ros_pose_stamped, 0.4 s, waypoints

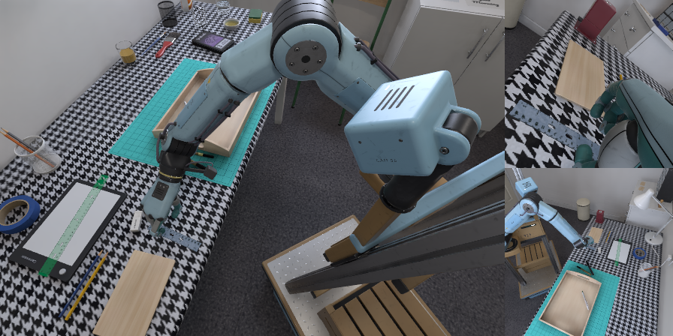R 423 559 46, -11 14 -98, -60 78 18, 23, tips 16 20 106, 17 73 108, 6 44 74, -10 40 66, -21 40 59. Camera 51 497 729, 52 -27 -81, -46 -89 0
pose: {position: {x: 0.4229, y: 0.5588, z: 0.0463}, orientation: {x: 0.322, y: -0.942, z: -0.086, w: 0.032}}
gripper: {position: 0.0229}
thumb: {thumb_x: 0.0161, thumb_y: 0.0203, thumb_z: 0.1061}
index: {index_x: 0.0167, index_y: 0.0729, index_z: 0.1080}
middle: {middle_x: 0.0062, middle_y: 0.0436, middle_z: 0.0739}
ring: {ring_x: -0.0099, ring_y: 0.0404, ring_z: 0.0658}
little: {little_x: -0.0211, little_y: 0.0395, little_z: 0.0593}

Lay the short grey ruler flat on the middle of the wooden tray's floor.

pose: {position: {x: 0.4107, y: 0.5600, z: -0.0067}, orientation: {x: 0.333, y: -0.943, z: -0.005, w: -0.001}}
gripper: {position: 0.0230}
thumb: {thumb_x: 0.0160, thumb_y: 0.0203, thumb_z: 0.1069}
index: {index_x: 0.0167, index_y: 0.0730, index_z: 0.1080}
middle: {middle_x: 0.0062, middle_y: 0.0436, middle_z: 0.0736}
ring: {ring_x: -0.0099, ring_y: 0.0405, ring_z: 0.0657}
little: {little_x: -0.0217, little_y: 0.0396, little_z: 0.0589}
